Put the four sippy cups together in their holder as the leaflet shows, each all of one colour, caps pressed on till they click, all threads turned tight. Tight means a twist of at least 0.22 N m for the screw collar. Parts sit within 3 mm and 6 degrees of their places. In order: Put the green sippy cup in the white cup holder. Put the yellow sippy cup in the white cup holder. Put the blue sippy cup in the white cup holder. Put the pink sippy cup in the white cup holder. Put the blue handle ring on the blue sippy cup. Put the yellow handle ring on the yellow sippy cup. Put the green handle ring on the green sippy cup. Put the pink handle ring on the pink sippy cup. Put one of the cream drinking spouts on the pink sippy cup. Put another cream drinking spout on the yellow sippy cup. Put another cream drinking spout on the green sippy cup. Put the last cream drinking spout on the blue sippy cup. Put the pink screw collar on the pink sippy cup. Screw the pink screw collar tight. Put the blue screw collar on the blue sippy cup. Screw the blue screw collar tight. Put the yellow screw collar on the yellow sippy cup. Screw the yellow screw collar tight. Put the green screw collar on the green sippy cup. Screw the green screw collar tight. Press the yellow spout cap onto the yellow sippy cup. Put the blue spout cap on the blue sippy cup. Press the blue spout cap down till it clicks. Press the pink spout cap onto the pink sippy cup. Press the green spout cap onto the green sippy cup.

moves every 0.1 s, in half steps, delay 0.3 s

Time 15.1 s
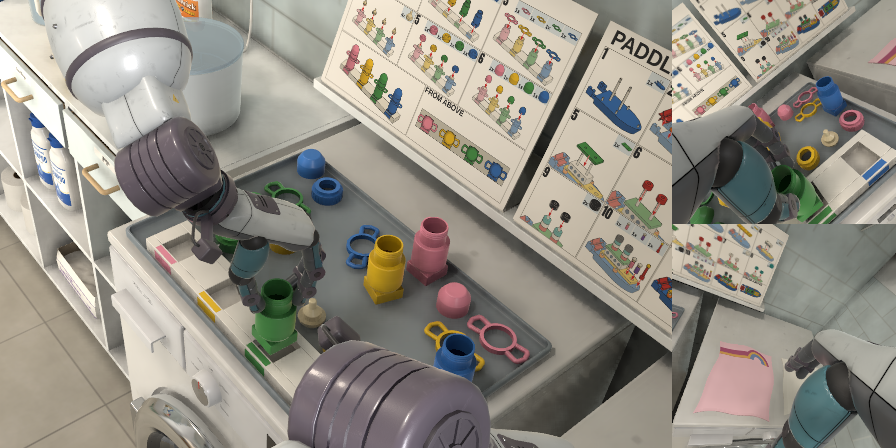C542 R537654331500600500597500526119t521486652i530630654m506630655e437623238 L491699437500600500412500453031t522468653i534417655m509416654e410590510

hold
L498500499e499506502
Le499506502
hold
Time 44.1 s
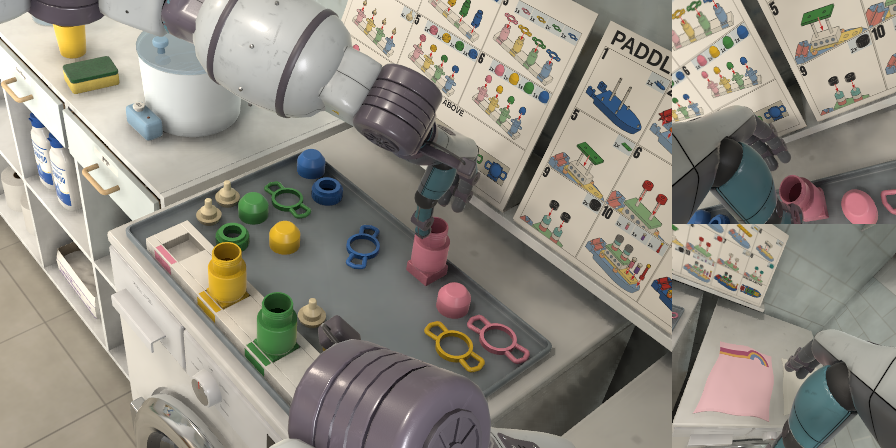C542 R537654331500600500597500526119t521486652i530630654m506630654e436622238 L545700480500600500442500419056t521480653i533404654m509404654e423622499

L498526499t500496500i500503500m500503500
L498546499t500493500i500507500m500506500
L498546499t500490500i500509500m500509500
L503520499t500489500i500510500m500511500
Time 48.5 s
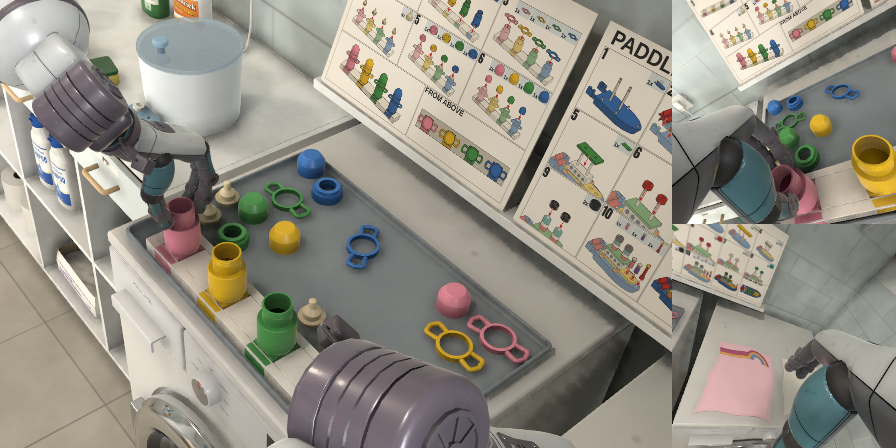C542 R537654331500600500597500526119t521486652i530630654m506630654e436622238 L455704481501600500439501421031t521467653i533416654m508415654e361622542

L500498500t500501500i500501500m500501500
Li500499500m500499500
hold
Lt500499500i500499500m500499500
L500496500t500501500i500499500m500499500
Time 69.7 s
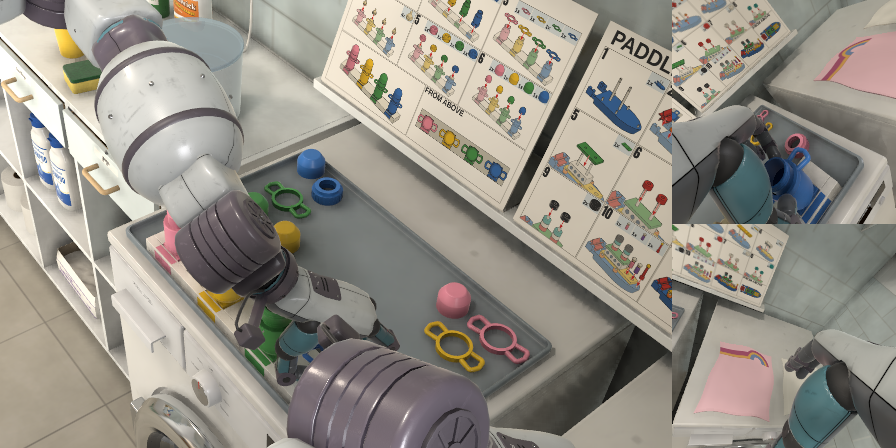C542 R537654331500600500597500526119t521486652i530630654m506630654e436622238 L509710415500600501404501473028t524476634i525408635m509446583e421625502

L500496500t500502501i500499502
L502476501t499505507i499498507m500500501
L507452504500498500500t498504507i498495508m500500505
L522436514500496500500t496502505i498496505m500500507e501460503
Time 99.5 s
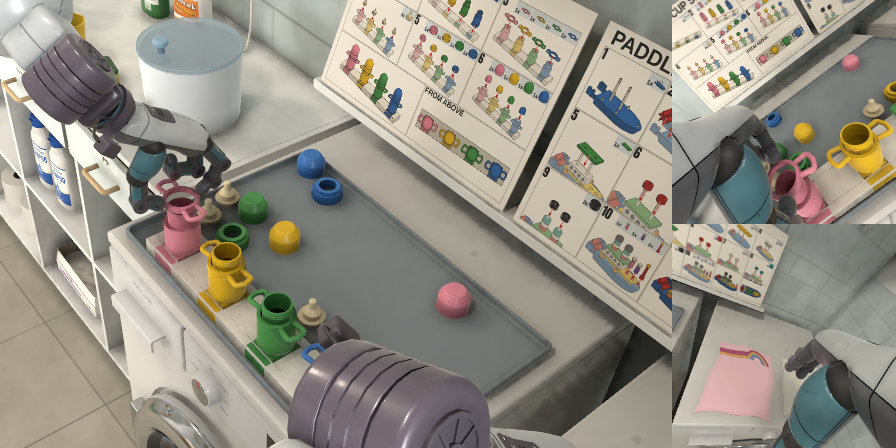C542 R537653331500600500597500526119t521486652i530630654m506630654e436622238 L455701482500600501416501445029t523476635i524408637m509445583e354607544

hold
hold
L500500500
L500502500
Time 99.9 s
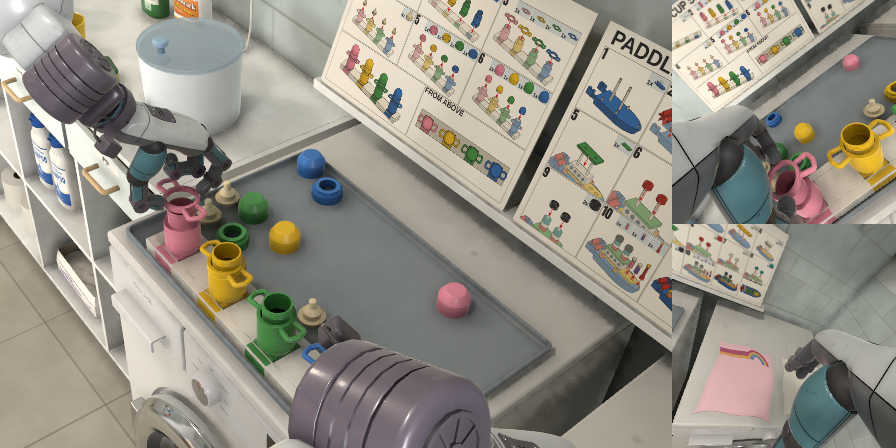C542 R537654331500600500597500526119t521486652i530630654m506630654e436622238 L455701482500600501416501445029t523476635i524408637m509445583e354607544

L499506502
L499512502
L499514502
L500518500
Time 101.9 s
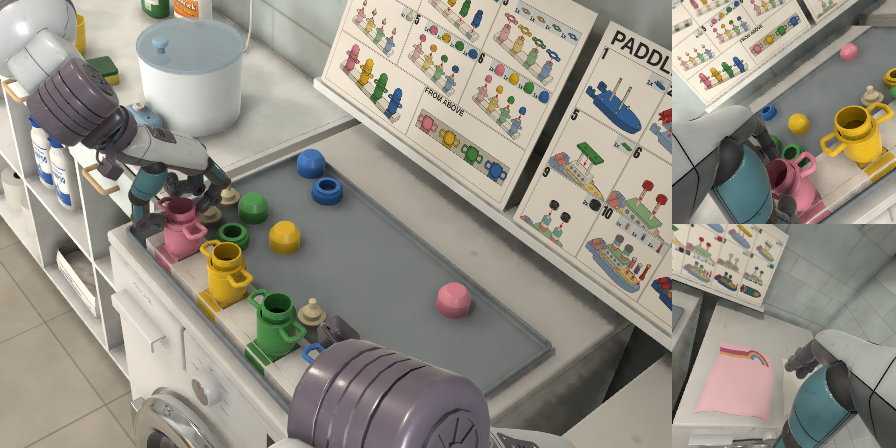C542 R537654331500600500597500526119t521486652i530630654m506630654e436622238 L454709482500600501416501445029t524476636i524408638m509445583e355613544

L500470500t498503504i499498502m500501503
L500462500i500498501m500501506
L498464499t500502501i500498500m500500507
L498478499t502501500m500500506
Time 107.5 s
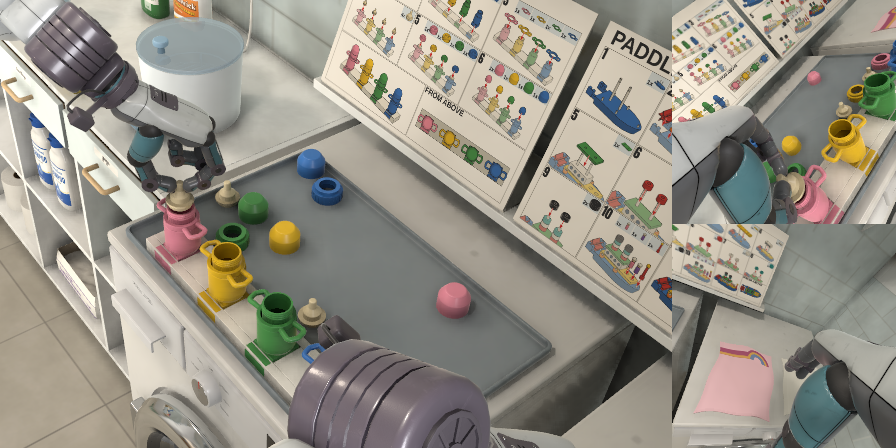C542 R537654331500600500597500526119t521486652i530630654m506630654e436622238 L456697483500600501403500475000t524459633i528432636m509445579e342613546

hold
hold
hold
Lt500498499i500502499
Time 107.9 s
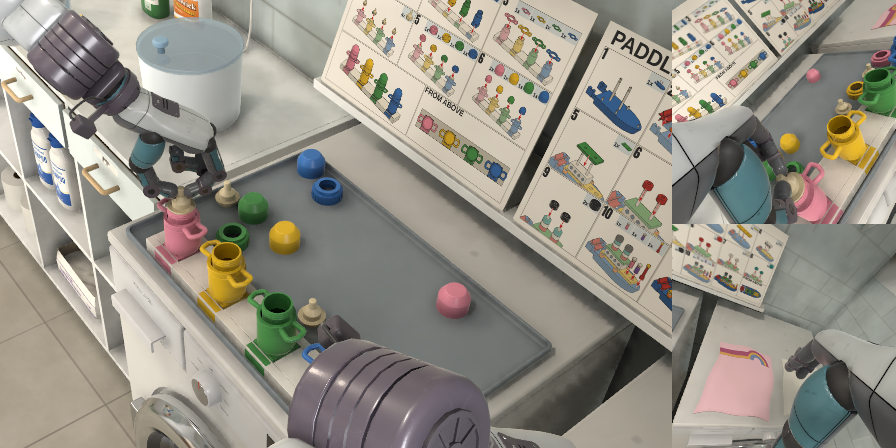C542 R537654331500600500597500526119t521486652i530630654m506630654e436621238 L456699483500600501403500475000t524459633i528433636m509445579e343612546

L500500500t500501500i500501500
Li500499500
hold
Lt500501500i500498500
L502494501
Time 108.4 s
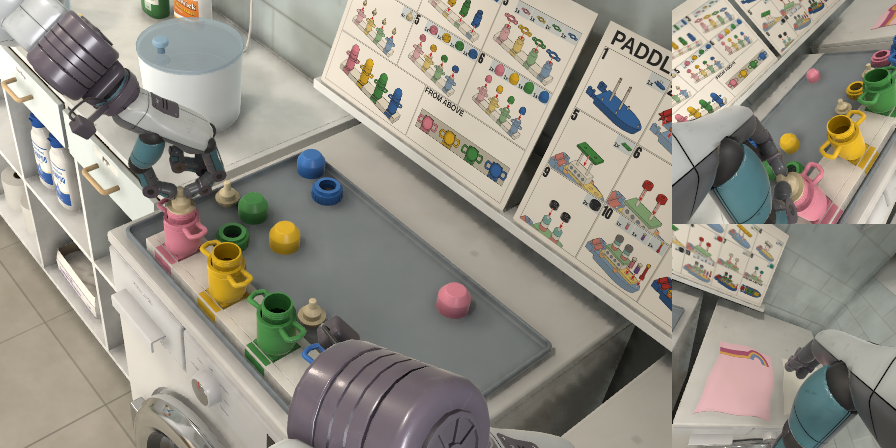C542 R537654331500600500597500526119t521486652i530630654m506630654e436622238 L456699483500600501403500475001t524460633i528433636m509445579e343613546

L503472507500498500500t500505500i499494500m500500501
L507456519500496500500t500507500i498489500m500501506
L518476550500492500500t500508501i498488499m500500507
L528514581500488500500t500504500m500500508
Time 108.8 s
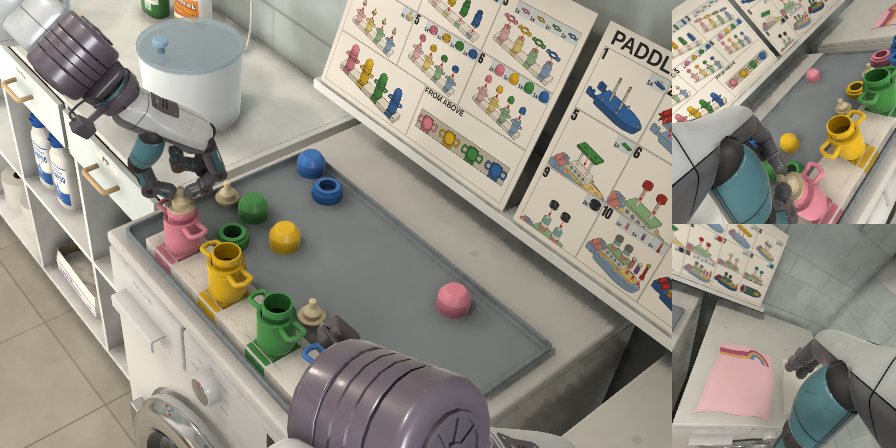C542 R537654331500600500597500526119t521486652i530630654m506630654e436622238 L456699483500600501403500475003t524461634i528430636m509445579e342612546

L535546600500486500500t501500500m500500507
L537556601500484500500t500498499i500499500m500500506e504508501
L534562597500484500500e513508499
L533562589501486498500t500499500e518510498
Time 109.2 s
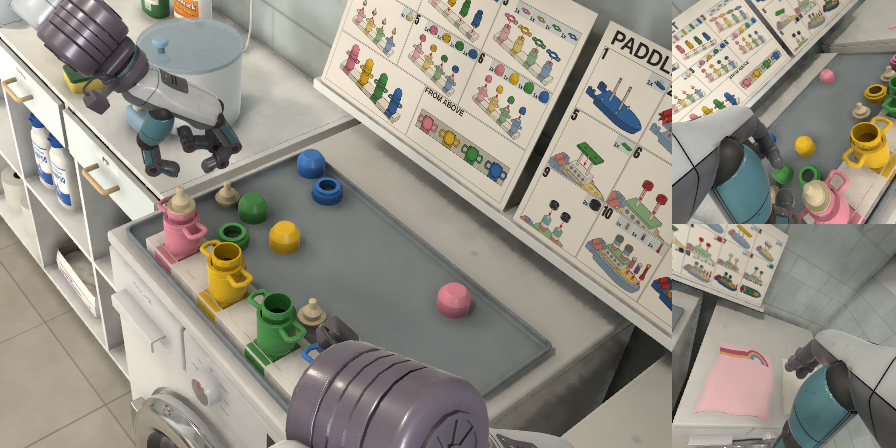C542 R537654330500600500597500525119t521486652i530630654m506630654e436622238 L460696495500600501405500469017t524469634i526418635m509446588e340613547

L521562562501492498500
L511556534501496498500
L504538512
hold
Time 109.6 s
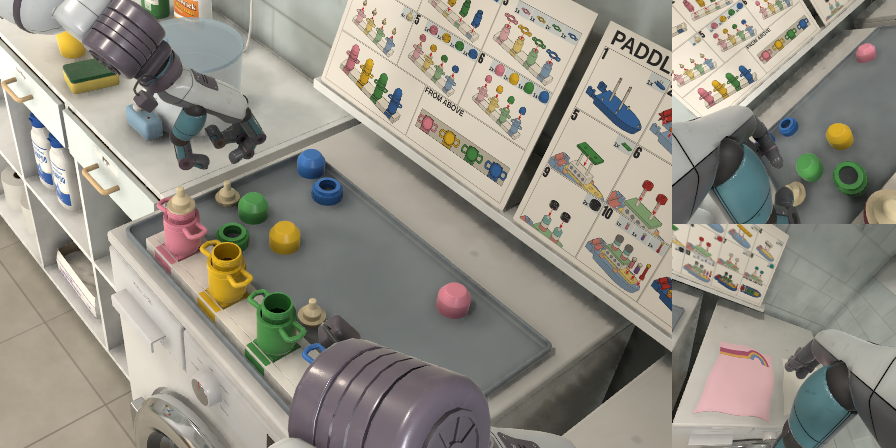C542 R537654331500600500597500526119t521486652i530630654m506630654e436622238 L466707512499600500408499460015t524467633i526417635m509446592e342614547

hold
hold
hold
hold
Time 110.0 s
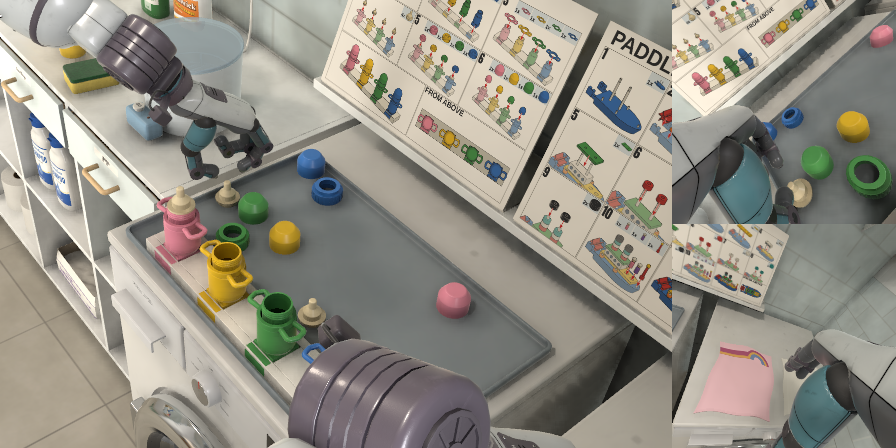C542 R537654331500600500597500526119t521486652i530630654m506630654e436621238 L468715516500600500409500459015t524467633i526417635m509445593e344616546

L499518502t500497500i500503500
L497534501t500495500i500505500
L497542501
L500532500i501505501
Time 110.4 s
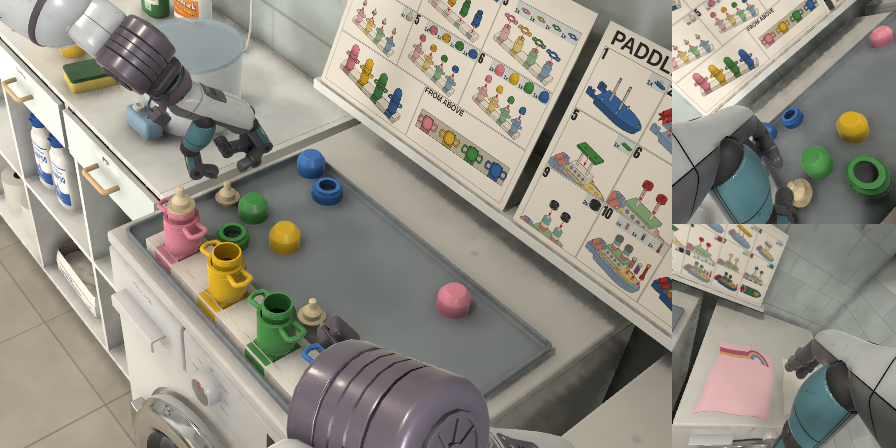C542 R537654331500600500597500526119t521486652i530630654m506630654e436621238 L468715516500600501409500459015t524467633i526417635m509445593e344616546

L501520498i501505501
L501508498t500499500i501505500
L500504500t500498500i501506500
Lt500496500i500506500
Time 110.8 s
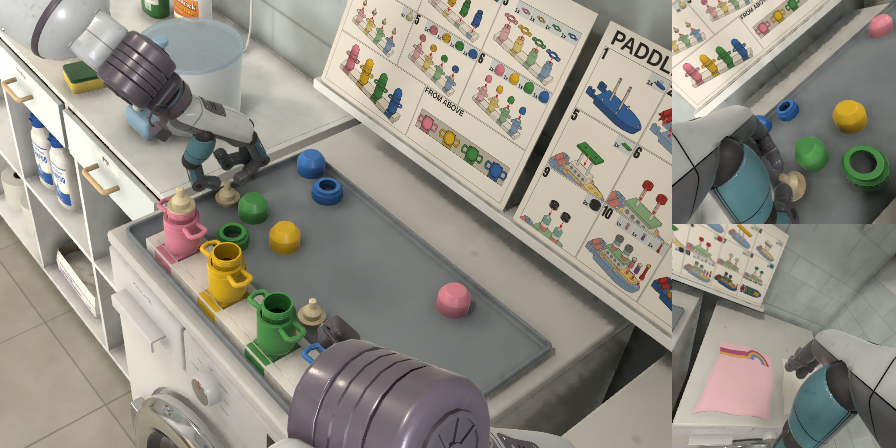C542 R537654331500600500597500526119t521486652i530630654m506630654e436621238 L467722516500600501409500459007t524462633i526422635m509445593e346619546

Lt500496500i500505500
L500494500t500500499i500501499
L499476497t500498498i500503498m500500499
L502452494t501497498i501504498m500500496e492480502
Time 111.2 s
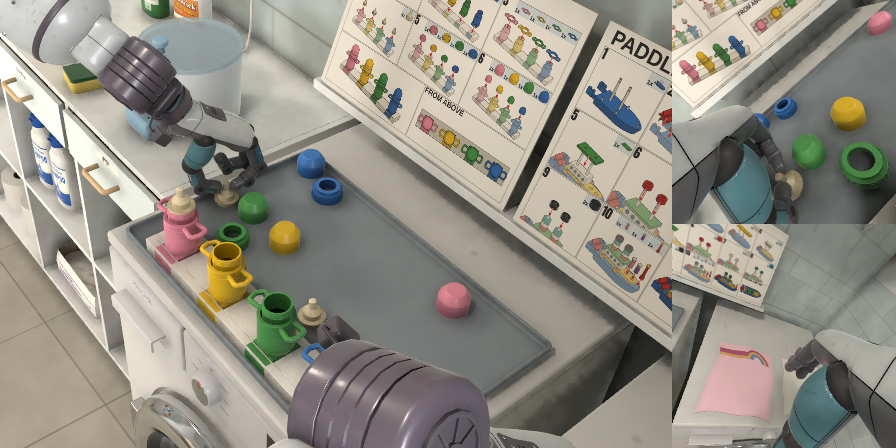C542 R537654331500600500597500526119t521486652i530630654m506630654e436621238 L468723516500600501409500459002t524460634i527430636m509445593e347619546

L502430482500502500500t501496498i501504498
L503420466500506500500t501495498i501504498m500500496
L505424446500510500500m500500496
L507438428500512500500t500495499m500500496
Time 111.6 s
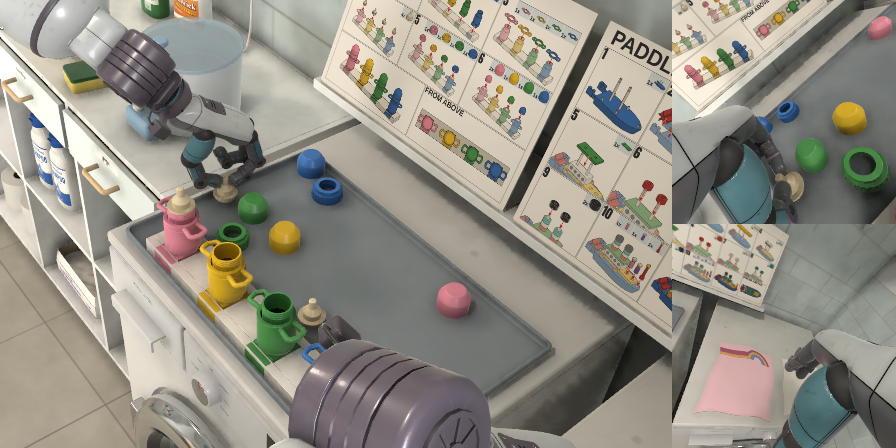C542 R537654331500600500597500526119t521486652i530630654m506630654e436622238 L468719516500600501409500459001t524459633i527431635m509445591e345617546

L511452411499516502500m500500496e529478495
L512464402499518502500e544478491
L511470400502518501500m500500496e547482490
L509472398500518500500e552484486
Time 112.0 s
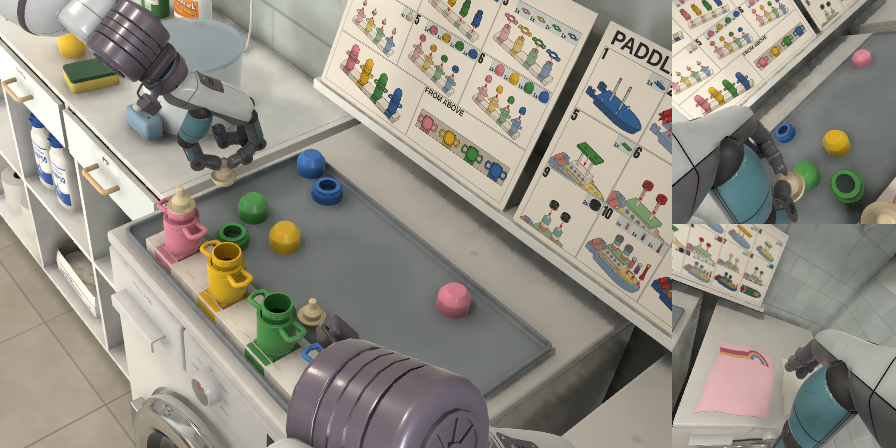C542 R537653331500600500597500526119t521486652i530630654m506630654e436622238 L469704506501600501407501464000t524459633i528432635m509445586e345614546

L510472397499518502500m500500497
L509476398499518502500m500499497
L512476398500520500500
L510484404500518500500e557484482
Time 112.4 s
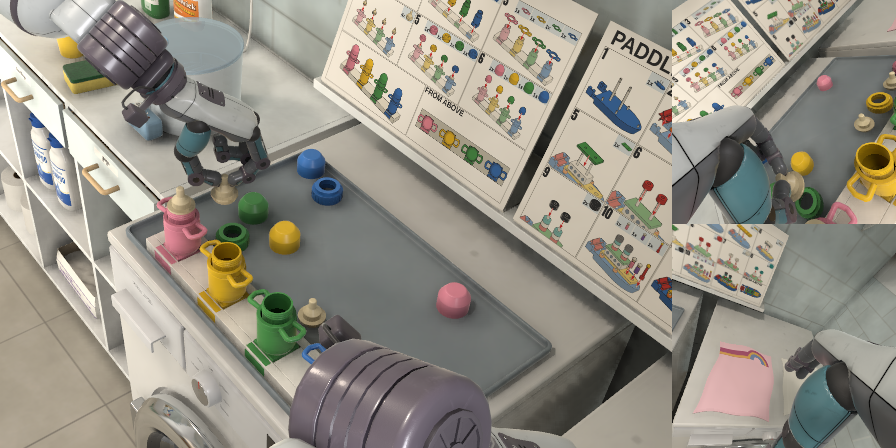C542 R537653331500600500597500526119t521486652i530630654m506630654e436621238 L471697486501600501403501476000t524458633i528431635m509445581e354610544

L507508431499512502500e549494484
L504526464497506501500e532506488
L500526488
L498512499498502499500
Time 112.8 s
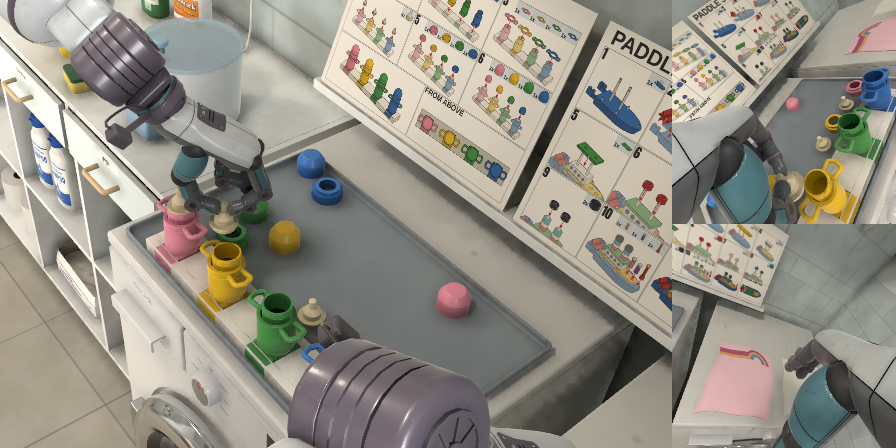C542 R537654331500600500597500525119t521486652i530630654m506630654e436622238 L473693465500600501401500489000t524458633i528431635m509444578e366607540

hold
L500500500
hold
hold
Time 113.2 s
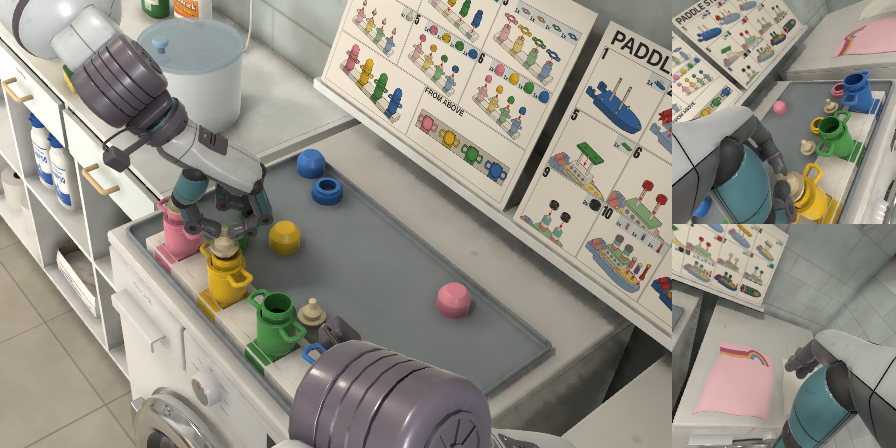C542 R537654331500600500597500526119t521486652i530630654m506630654e436622238 L473696460500600500400500492000t524458633i528431635m509444578e370608539

L503500499
hold
hold
hold
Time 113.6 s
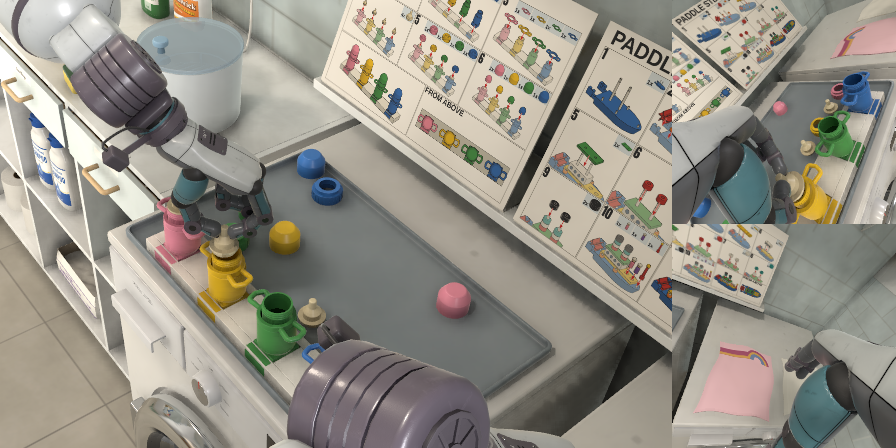C542 R537654330500600500597500526119t521486652i530630654m506630654e436622238 L473696460500600500400500492000t524458633i528431635m509444578e370608539

L503504502
L504508505
L504516505
L501520503
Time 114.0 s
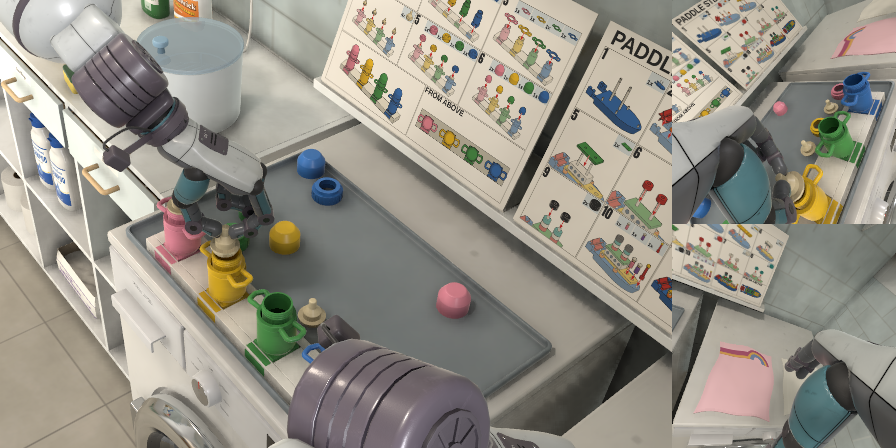C542 R537654331500600500597500526119t521486652i530630654m506630654e436622238 L474696460500600500400500492000t524458633i528431635m509444578e370608539

L500516500
hold
hold
hold
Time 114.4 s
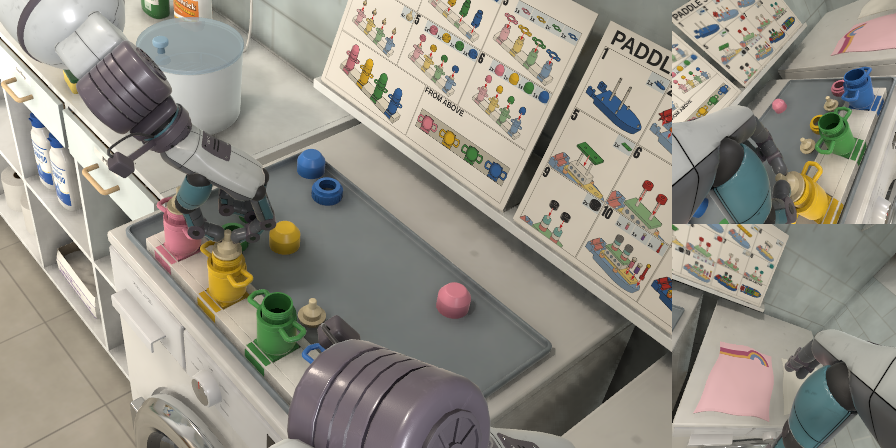C542 R537654331500600500597500526119t521486652i530630654m506630654e436622238 L474700461500600500400500492000t524458633i528431635m509444578e371609539

L500500500t501497499i500503499
Lt500499500i500501500
Lt500501500i500499500
L500500500
Lt500501500i500499500
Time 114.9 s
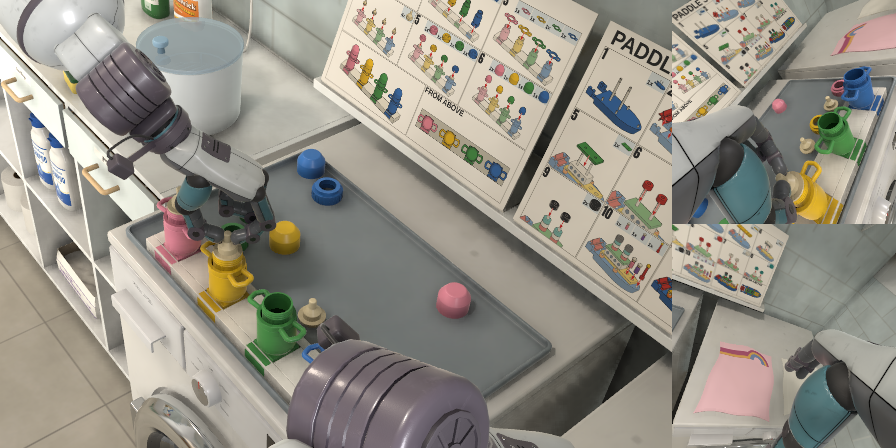C542 R537654331500600500597500526119t521486652i530630654m506630654e436622238 L474700461500600500400500492000t524458633i528431635m509444578e371609539

L500494500t500501500i500499500
L503476499t500503500i500497500
L509456497t500507500i499491500m500501504
L533452490t500509502i498488500m500502508
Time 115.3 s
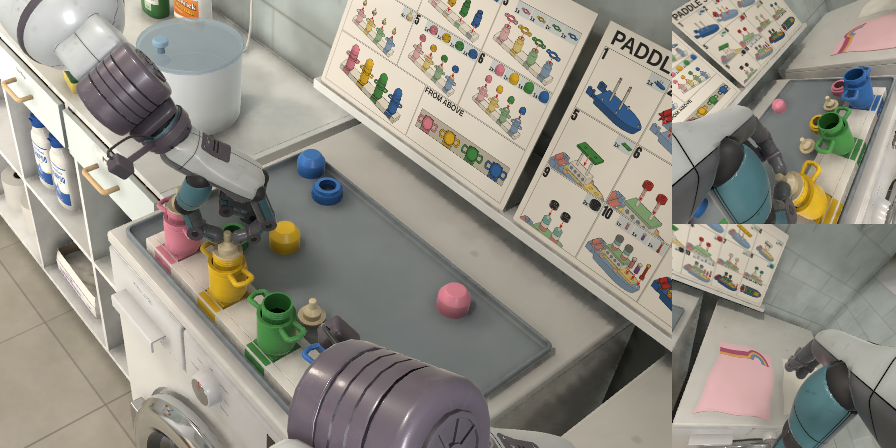C542 R537654331500600500597500526119t521486652i530630654m506630654e436622238 L474700461500600500400500492002t523460633i527430635m509444578e371609539

L558468485t501505500m500502509e550476475
L581500482m500500509e569488469
L589530482t501498499m500499506e577504462
L583556483m500499504e575522463
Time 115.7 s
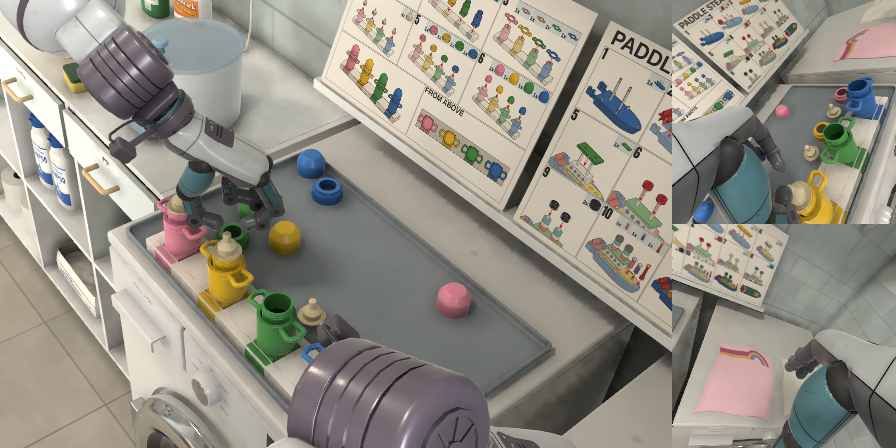C542 R537653331500600500597500526119t521486652i530630654m506630654e436622238 L477693460500600500400500492012t523466634i526422635m509446582e372606538

L572564485t500499500e566530465
L555574489m500500501e557538468
L538580494
L522572495
